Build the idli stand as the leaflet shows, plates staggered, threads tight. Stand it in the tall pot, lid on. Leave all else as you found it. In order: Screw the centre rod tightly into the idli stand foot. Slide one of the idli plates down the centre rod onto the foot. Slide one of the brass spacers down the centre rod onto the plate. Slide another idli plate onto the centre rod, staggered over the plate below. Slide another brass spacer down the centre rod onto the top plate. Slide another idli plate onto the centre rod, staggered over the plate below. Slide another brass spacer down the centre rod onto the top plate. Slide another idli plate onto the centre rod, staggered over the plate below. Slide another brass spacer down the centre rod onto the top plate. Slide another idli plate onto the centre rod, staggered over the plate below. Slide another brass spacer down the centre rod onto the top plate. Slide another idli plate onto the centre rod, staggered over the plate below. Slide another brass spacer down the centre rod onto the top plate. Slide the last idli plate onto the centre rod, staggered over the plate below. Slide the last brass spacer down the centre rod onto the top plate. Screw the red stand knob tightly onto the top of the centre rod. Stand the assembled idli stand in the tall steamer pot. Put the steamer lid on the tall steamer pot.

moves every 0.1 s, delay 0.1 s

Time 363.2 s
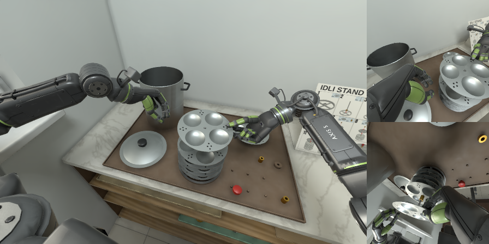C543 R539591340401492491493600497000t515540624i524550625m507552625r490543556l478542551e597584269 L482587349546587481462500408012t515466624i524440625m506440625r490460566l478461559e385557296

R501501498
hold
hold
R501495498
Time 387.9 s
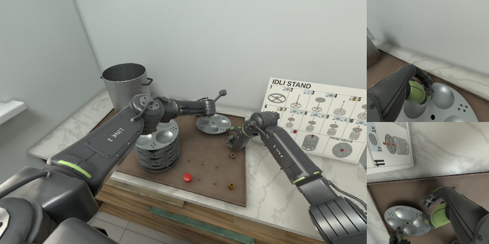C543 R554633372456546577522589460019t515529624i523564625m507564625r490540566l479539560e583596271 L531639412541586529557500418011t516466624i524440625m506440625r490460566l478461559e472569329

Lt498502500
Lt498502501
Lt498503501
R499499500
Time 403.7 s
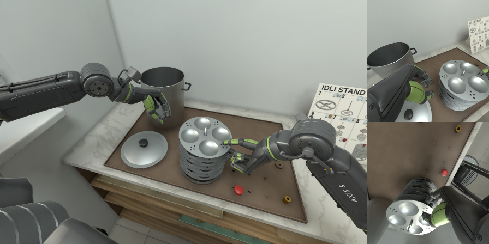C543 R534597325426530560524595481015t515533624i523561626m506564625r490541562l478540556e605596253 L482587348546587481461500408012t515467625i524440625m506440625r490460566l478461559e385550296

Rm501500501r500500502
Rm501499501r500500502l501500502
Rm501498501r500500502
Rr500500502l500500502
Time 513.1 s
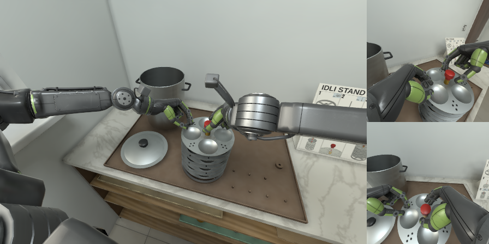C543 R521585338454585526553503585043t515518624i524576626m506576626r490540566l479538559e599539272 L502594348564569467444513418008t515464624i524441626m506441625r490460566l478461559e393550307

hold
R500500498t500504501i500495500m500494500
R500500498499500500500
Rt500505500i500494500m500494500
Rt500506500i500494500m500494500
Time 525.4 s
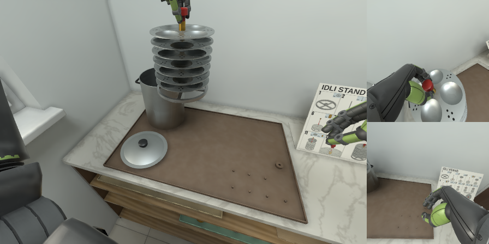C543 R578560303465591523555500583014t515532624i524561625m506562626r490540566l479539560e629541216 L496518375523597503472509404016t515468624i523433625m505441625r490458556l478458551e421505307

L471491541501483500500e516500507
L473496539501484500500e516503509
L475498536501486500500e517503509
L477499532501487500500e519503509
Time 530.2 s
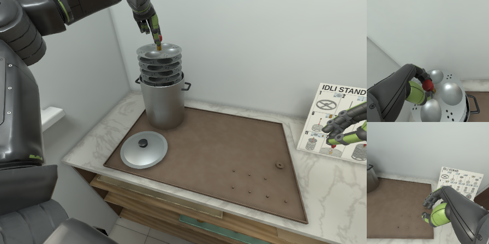C543 R578559303465591523555500583014t515532624i524561625m506562626r490540566l479539560e630541216 L474548411519597513518510402016t514468624i524433625m506441626r490457556l478458551e426516317

L501543497
L501542497
L501540498e495523508
L501534498e496524508
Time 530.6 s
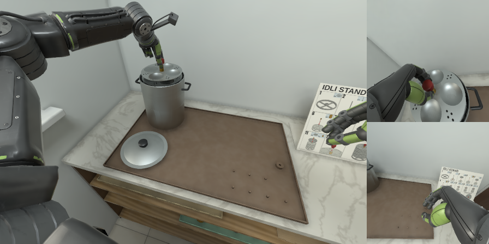C543 R577559303465591523555500583014t515532624i524561625m506562626r490540566l479539560e630541216 L474570411519597513518510402016t514468624i524433625m506441626r490457556l478458551e421524319

L500528498e498518506
L500519497t503484495e500510504
L501512497e502506503
L501506497e503504503
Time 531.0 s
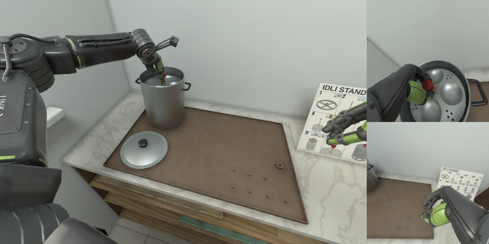C543 R578559303465591523555500583014t515532624i524561625m506562626r490540566l479539560e630541216 L474584412519597513518510402016t515468624i524433625m506441626r490457556l478458551e419533321

L501502497e503502502
L500500497e503501502
L500498497e503501502
L500496497e503501502
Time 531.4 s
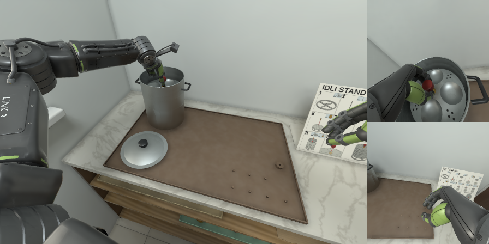C543 R577560303465591523555500583014t515532624i524561625m506562626r490540566l479539560e630541216 L474588412519597513518510402016t515468624i524433625m506441626r490457556l478458551e419534322

Le502500501
hold
hold
hold
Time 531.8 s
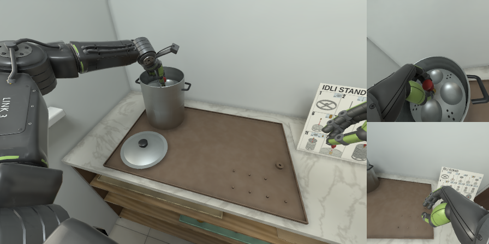C543 R577560303465591523555500583014t515532624i524561625m506562626r490540566l479539560e630541216 L474589412519597513518510402016t515468624i524433625m506441626r490457556l478458551e419534322

hold
L500492498
L500492499
hold
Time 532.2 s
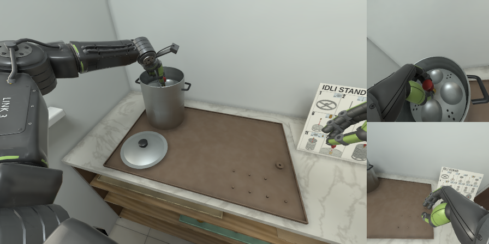C543 R578560303465591523555500583014t515532624i524561625m506562626r490540566l479539560e630541216 L474589412519597513518510402016t515468624i524433625m506441626r490457556l478458551e419534322

hold
hold
L501497497t501485496i500506499m500507497
Lt500493498i500503499m500503498
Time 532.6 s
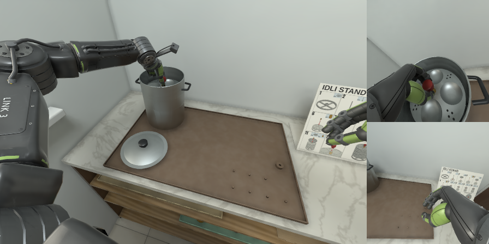C543 R577560303465591523555500583014t515532624i524561625m506562626r490540566l479539560e630541216 L474589412519597513518510402016t515468624i524433625m506441626r490457556l478458551e419534322

Lt500501500i499500500m500499500
Lt500503500i499497500m500498500
Lt500504500i500496500m500496500
Lt500512500i500487500m500483499r500501502l500501502
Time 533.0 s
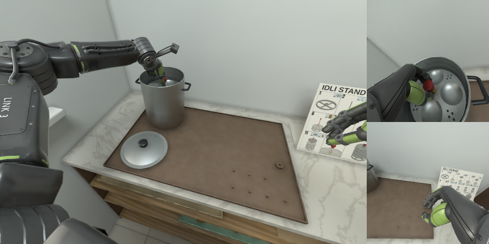C543 R578560303465591523555500583014t515532624i524561625m506562626r490540566l479539560e630541216 L475588412519597514518510402023t515472625i523430625m506438627r490457556l478458551e419535323

Lt500513499i500488500m500483498r500502506l500501503
Lt500509499i500495500m500486497r500501505l501503504
Lt500502500i500504500m500498500r500501503l501501505
Lm500503501r500500502
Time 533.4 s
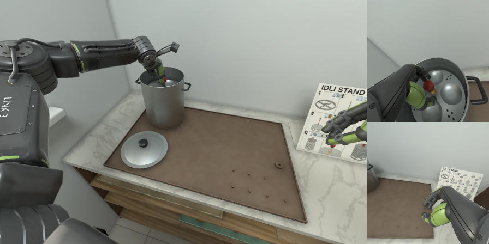C543 R578560303465591523555500583014t515532624i524561625m506562626r490540566l479539560e630541217 L475588413519597514518510402049t515484624i524420625m506419624r490459561l479461555e419535323

Lr500500502l500500503
Lr500500502
Lr500500502l500500502
Lr500500502
L500499499
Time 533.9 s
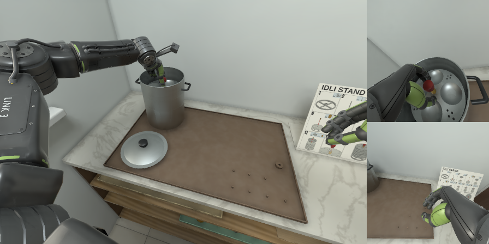C543 R578560303465591523555500583014t515532624i524561625m506562626r490540566l479539560e630541217 L475588412519597514518510402044t515483625i524424625m506423626r490459564l479461559e419535323

Lr500501501
Lr500501501
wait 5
L499499499
L499500500
hold
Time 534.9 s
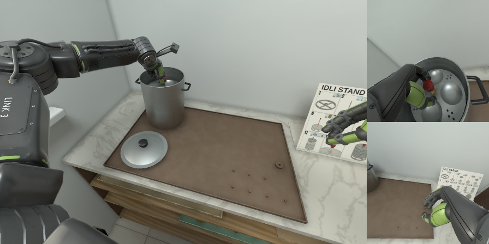C543 R578560303465591523555500583014t515532624i524561625m506562626r490540566l479539560e630541217 L474588413519597514518510402044t515483625i524424625m506423626r490460566l479461560e419535323

hold
R501499499 L500488498
R502500498 L500477498
L499469498e503487497
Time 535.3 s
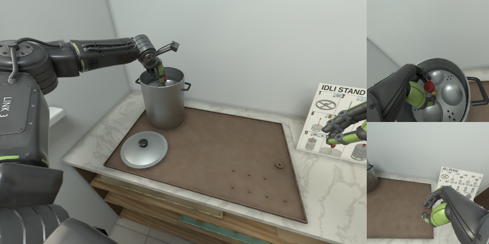C543 R578560303465591523555500583014t515532624i524561625m506562626r490540566l479539560e630541217 L475585413519597514518510402044t515483625i524424625m506423626r490460566l479461560e419534323

R501499498 L499466498
L499462498500501500500
L498462495500503500500t500504500i500496500m501496500
L494472486499508500500
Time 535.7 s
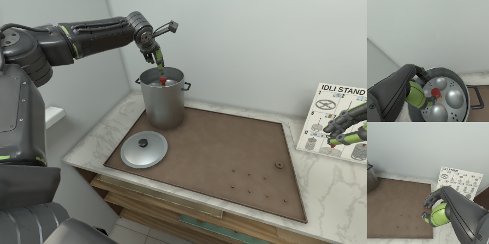C543 R578560303465591523555500583014t515532624i524561625m506562626r490540566l479539560e630541216 L474570412519597513517510402044t515483625i524424625m506423626r490460566l479461560e420529322

R499499499 L490486475498515499500
L484498461497523498500e460511480
L479506449496530498500e453519475
L477507442495534498500e455525473
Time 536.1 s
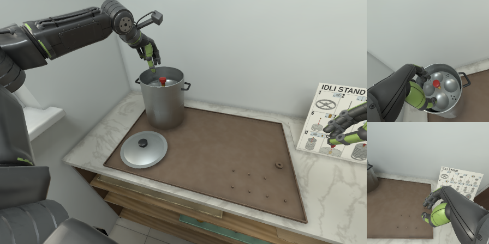C543 R578560303465591523555500583014t515532624i524561625m506562626r490540566l479539560e629541216 L469566399523597504490507401052t515487624i524420625m507419626r490460566l479461560e408530316

L477508441495536498500e463528475
L480522447495538498500e472526478
L484539455494539498500
L488551465494538498500
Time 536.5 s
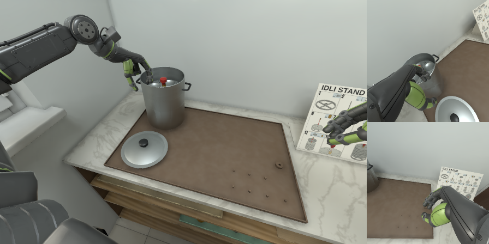C543 R579560303465591523555500583014t515532624i524561625m506562626r490540566l479539560e630541217 L460574375523596485440502420052t515487624i524420625m507419626r490460566l479461560e392542305

L491558473495535497500
L493556479495530497500
L494551481496527498500
L495544483497523499500
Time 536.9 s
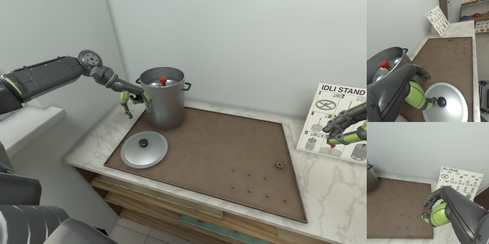C543 R579560303465591523555500583014t515532624i524561625m506562626r490540566l479539560e630541217 L456598363514594469409500459052t515487624i524420625m507419626r490460566l479461560e390549304

L497538486498519499500e511506512
L498533491499513499500e510503510
L499528495499507500500
L499521497
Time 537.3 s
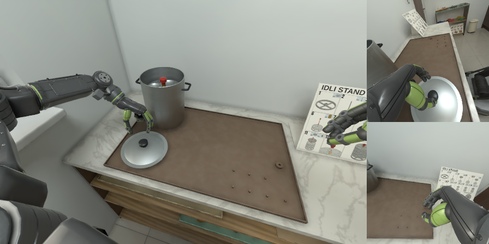C543 R578560303465591523555500583014t515532624i524561625m506562626r490540566l479539560e630541216 L454615358507593463402501483052t515487624i524420625m507419626r490460566l479461560e394552309

L500514498
L500506499501500500500
hold
hold
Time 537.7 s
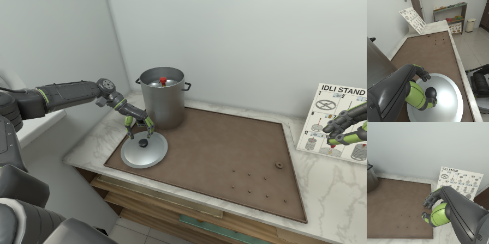C543 R578560303465591523555500583014t515532624i524561625m506562626r490540566l479539560e630541216 L454621358506593463401500484052t515487624i524420625m507419626r490460566l479461560e396554311

hold
hold
hold
R501499499
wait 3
L500506500
L500513502
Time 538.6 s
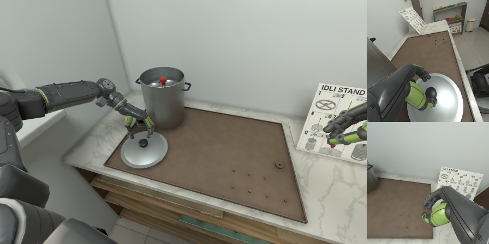C543 R579560303465591523555500583014t515532624i524561625m506562626r490540566l479539560e630541216 L454621358506593463401500484052t515487624i524420625m507419626r490460566l479461560e396554311

L501515503
L501515504
L500513502
L500512500t500494500i500505500m500506500
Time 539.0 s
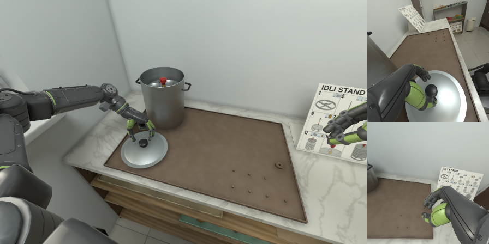C543 R579560303465591523555500583014t515532624i524561625m506562626r490540566l479539560e630541216 L454627359506593463401500484052t515487624i524420625m507419626r490460566l479461560e398556313

L500510499
L500508499t500494500i500505500m500506500
Lt500496500i500505500m500506500
Lt500496500i500505500m500506500
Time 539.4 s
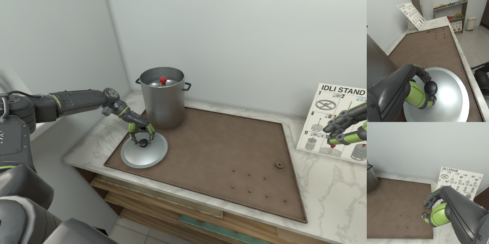C543 R579560303465591523555500583014t515532624i524561625m506562626r490540566l479539560e630541216 L454633360506593463401500484041t515481625i524425625m507425626r490460566l479461560e400558314

Lt500496500i500505500m500506500
L500499498t500497499i500502499m500502499
Lt501487498i499505499m499505498r500500498l500500498
Lt502479495i499509498m499509497r500500497
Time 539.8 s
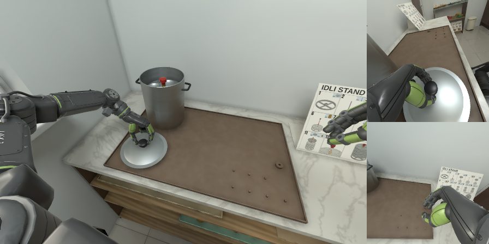C543 R579560303465591523555500583014t515532624i524561625m506562626r490540566l479539560e630541216 L454633360506593463401500484035t515480625i524429626m507430626r490460566l479461560e400559314

Lt502477493i499511497m499510496r500500497l501500497
Lt502476493i499513497m500512496r500500497
Lt502477494r500500497l501499498
Lr500500497l500500498
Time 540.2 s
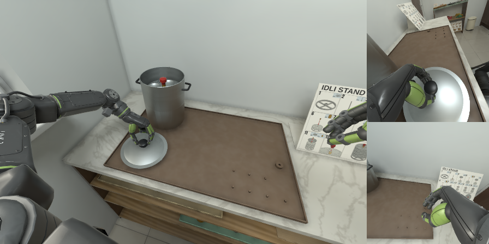C543 R579560303465591523555500583014t515532624i524561625m506562626r490540566l479539560e630541216 L454633360506593463401500484032t515477624i524429625m506431625r490460562l479461556e400559314

L501497499r500500497l500500498
L500491499
L500483499r500499498l500499498
L500476499500498500500
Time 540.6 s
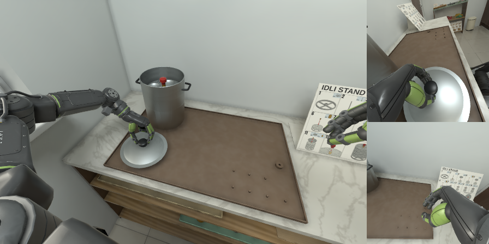C543 R579560303465591523555500583014t515532624i524561625m506562626r490540566l479539560e630541216 L454631360506593463401500484032t515477624i524429625m506431625r491460559l479460554e399558314

Re500501501 L500471499500495500500e492489493
L500464498500490500500r499499498l500499498e486487486
L499457498500484500500e481489480
L499450498500481500500
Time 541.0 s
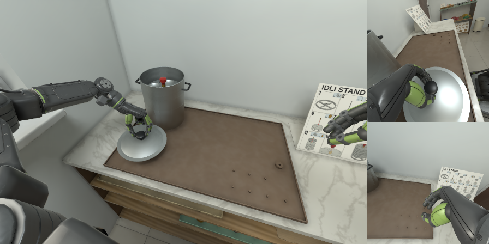C543 R579560303465591523555500583014t515532624i524561625m506562626r490540566l479539560e630541216 L454618359510593464404500473032t515477624i524429625m506431625r490459557l478459552e395554309

L499447498500479500500r500498499
L499445498500478500500
L500445499499478500500
L500445499499478500500
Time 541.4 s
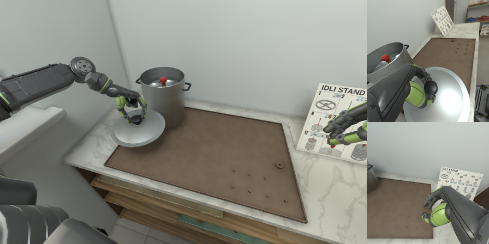C543 R579560303465591523555500583014t515532624i524561625m506562626r490540566l479539560e630541217 L453594360522593470418501443032t515477624i524429625m506431625r490457556l478458551e386552299

L500445498500478501500
R501500498 L500446498500478501500
L500446498499477500500
L501447500499477500500
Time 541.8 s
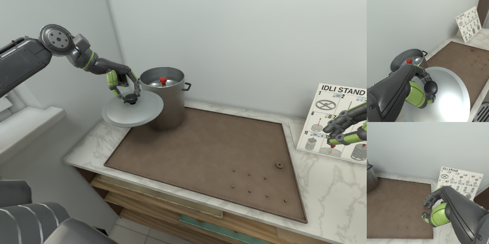C543 R579560303465591523555500583014t515532624i524561625m506562626r490540566l479539560e630542216 L454571360530593479441500419032t515477624i524429625m506431625r490457555l478458551e383551294

L503451504500477500500
L505461510500478500500e508482509
L508472516500479500500
L511487522500479500500
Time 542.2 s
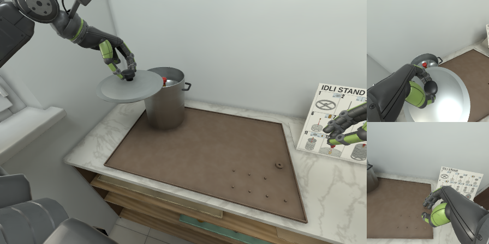C543 R579560303465591523555500583014t515532624i524561625m506562626r490540566l479539560e630542217 L455552364536593489472500404032t515477624i524429625m506431625r490457555l478458551e385546296

L512501523500480500500
L509511517500482500500
L505518509500484500500
L502518503501486500500
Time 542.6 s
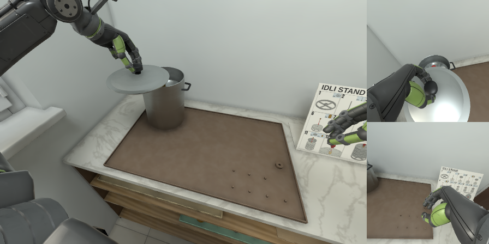C543 R579560303465591523555500583014t515532624i524561625m506562626r490540566l479539560e630542216 L459554373537593499500499400032t515477624i524429625m506431625r490457555l478458551e389540301

L500516499501489499500
L500511498500493499500
L500507498500495500500
L501503498t503476493i498513497m500510497
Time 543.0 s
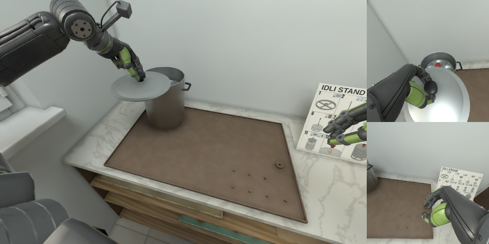C543 R579560303465591523555500583014t515532624i524561625m506562626r490540566l479539560e630542216 L460561374538592505515500401032t515477624i524429625m506431625r490457555l478458551e389542301

hold
hold
hold
hold
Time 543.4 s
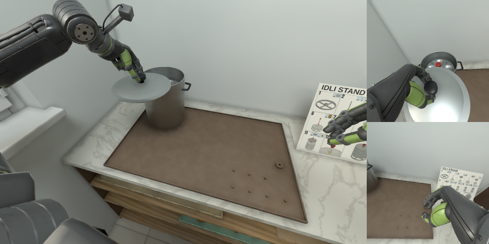C543 R579560303465591523555500583014t515532624i524561625m506562626r490540566l479539560e630542216 L460562374537593506516500401032t515477624i524429625m506431625r490457555l478458551e389542301

L502497506
L505497515
L510498525e515487514
L514498534e522485520
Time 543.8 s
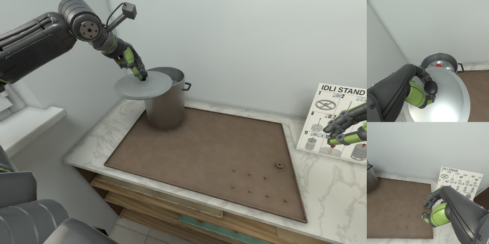C543 R579560303465591523555500583014t515532624i524561625m506562626r490540566l479539560e630542217 L461562379537593506516500401032t515477624i524429625m506431625r490457555l478458551e391541303

L515497541e527485523
L516499544e531487524
R500499498 L515500541e532490523
L513500536
